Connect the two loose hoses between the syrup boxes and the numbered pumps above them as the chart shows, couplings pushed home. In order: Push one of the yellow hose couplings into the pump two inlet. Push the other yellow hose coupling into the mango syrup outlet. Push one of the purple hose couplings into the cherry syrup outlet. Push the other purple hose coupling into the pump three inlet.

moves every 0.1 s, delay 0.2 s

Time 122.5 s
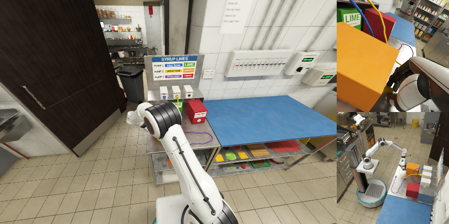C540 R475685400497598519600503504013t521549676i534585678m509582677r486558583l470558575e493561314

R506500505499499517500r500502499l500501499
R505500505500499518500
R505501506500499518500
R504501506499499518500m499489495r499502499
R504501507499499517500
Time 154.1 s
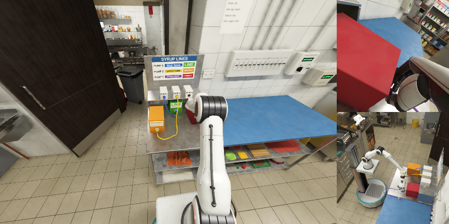C540 R574685429500600506599500514013t520548677i534584679m509581678r485561580l469559573e536564329

R505500506496500520500
R507500504495500525500
R507501504495499527500
R506501504496499526500
R506502504496500526500
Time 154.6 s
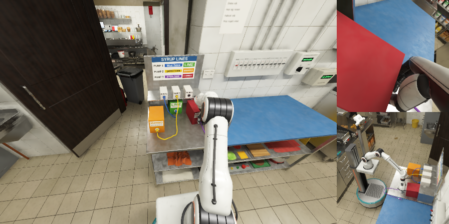C540 R574685431470596500595529513013t520548677i533584678m510580678r485561580l469559573e543567331

R505503504496500527500
R504503504497500524500
R499499503501500504500
R494496502505500483500
R490493501507500472500t506533488i498485495m498486494
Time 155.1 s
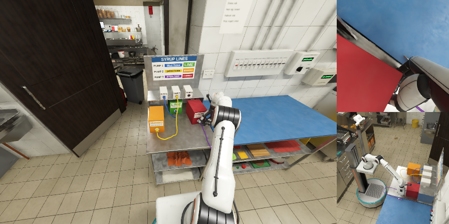C540 R575686431434575493574567508013t519547677i533582678m510579677r485561580l469559573e558582336

R490494501507500470500
R489495501507500469500
R489497501507500469500
R489498501506499469500
R489499502506499469500
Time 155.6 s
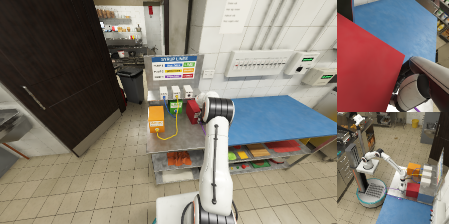C540 R574685431478598502597521513012t519547677i534582678m508579678r485561580l469559573e544567331

R489501502507500470500
R490501502506499474500
R496500504501499494500
R503499505497499516500
R508499505495499527500
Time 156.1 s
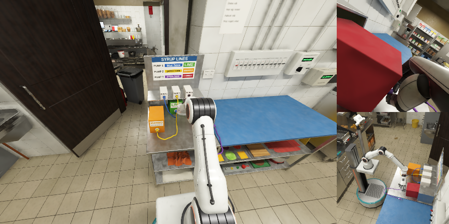C540 R573685431527596511595472514012t519548677i534584679m508580678r485561580l469559573e529569333

R508499505495499530500
R508500505495499531500
R507501505495499531500
R507502505495499531500
R506503505495499531500
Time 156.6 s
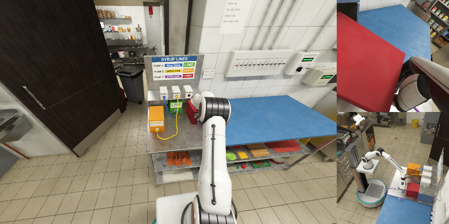C540 R574685432478598501597522513012t518548677i534583679m508580678r485561580l469559573e540567331

R506504505495500531500
R504504505496500527500
R499500504501499506500
R494496503505500484500
R489493502507500473500
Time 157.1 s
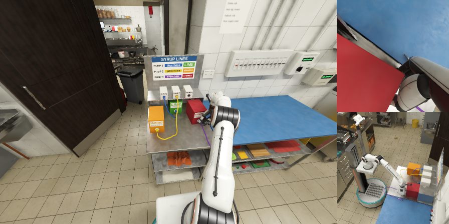C540 R575686432435575493575566508012t517546677i534581678m508578678r485561580l469559573e558582336

R488494502508500470500
R488495502507500469500
R488497502507499470500
R488498503507499469500
R489499503507500469500
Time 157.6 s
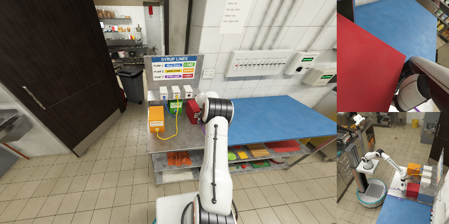C540 R574685432478598502597521513012t518546677i534582678m508578678r485561580l469559573e544568331

R489501503507500470500
R490501504506499474500
R495500505502499493500
R502500506497499515500
R507499507495499526500
